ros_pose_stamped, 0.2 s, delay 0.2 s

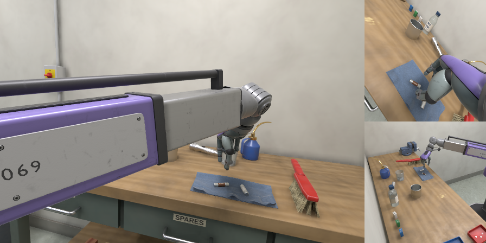R 646 -342 99, -1 0 -100, 94 35 -1, 24, tips 15 17 122, 16 77 123, 6 36 87, -9 32 78, -18 32 71. Camera 70 -331 310, 96 22 -16, 23 -97 7
pose: {position: {x: 0.6461, y: -0.3422, z: 0.0992}, orientation: {x: -0.570, y: -0.821, z: 0.005, w: 0.005}}
gripper: {position: 0.0241}
thumb: {thumb_x: 0.0148, thumb_y: 0.0174, thumb_z: 0.1216}
index: {index_x: 0.0155, index_y: 0.0768, index_z: 0.1230}
middle: {middle_x: 0.0060, middle_y: 0.0362, middle_z: 0.0869}
ring: {ring_x: -0.0086, ring_y: 0.0316, ring_z: 0.0782}
little: {little_x: -0.0183, little_y: 0.0321, little_z: 0.0706}

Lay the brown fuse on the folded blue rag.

pose: {position: {x: 0.6293, y: -0.3412, z: 0.1358}, orientation: {x: -0.570, y: -0.822, z: 0.005, w: 0.006}}
gripper: {position: 0.0243}
thumb: {thumb_x: 0.0149, thumb_y: 0.0172, thumb_z: 0.1216}
index: {index_x: 0.0154, index_y: 0.0771, index_z: 0.1230}
middle: {middle_x: 0.0059, middle_y: 0.0360, middle_z: 0.0862}
ring: {ring_x: -0.0086, ring_y: 0.0316, ring_z: 0.0781}
little: {little_x: -0.0179, little_y: 0.0316, little_z: 0.0700}
